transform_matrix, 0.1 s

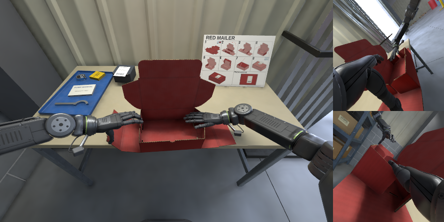R 514 -153 796, -1 48 -88, 14 87 47, 26, tips 51 86 62, 22 120 82, 3 129 85, -15 121 82, -33 103 71. L 421 148 903, 17 -40 -90, -38 82 -43, 81, tips 13 31 89, 18 -110 90, 4 -110 91, -10 -111 87, -26 -105 70. Base. Head 0 47. Camera 130 0 1337, 68 0 -73, 0 -100 0
right matrix: -0.990 0.138 -0.011 0.514 0.116 0.872 0.476 -0.153 0.075 0.470 -0.879 0.796; gripper: 0.026; thumb: 0.051 0.086 0.062; index: 0.022 0.120 0.082; middle: 0.003 0.129 0.085; ring: -0.015 0.121 0.082; little: -0.033 0.103 0.071
left matrix: -0.909 -0.379 0.171 0.421 -0.416 0.819 -0.395 0.148 0.010 -0.431 -0.902 0.903; gripper: 0.081; thumb: 0.013 0.031 0.089; index: 0.018 -0.110 0.090; middle: 0.004 -0.110 0.091; ring: -0.010 -0.111 0.087; little: -0.026 -0.105 0.070
base: 0.000 0.000 0.000
head: 0.002 0.822

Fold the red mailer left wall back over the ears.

right matrix: -0.991 0.135 -0.023 0.514 0.106 0.865 0.491 -0.152 0.087 0.484 -0.871 0.790; gripper: 0.027; thumb: 0.051 0.085 0.063; index: 0.023 0.120 0.081; ring: -0.014 0.121 0.082; little: -0.033 0.103 0.072
left matrix: -0.927 -0.315 0.204 0.442 -0.375 0.769 -0.517 0.192 0.006 -0.556 -0.831 0.883; thumb: 0.010 0.030 0.088; middle: 0.004 -0.111 0.091; little: -0.026 -0.105 0.069
head: -0.001 0.822
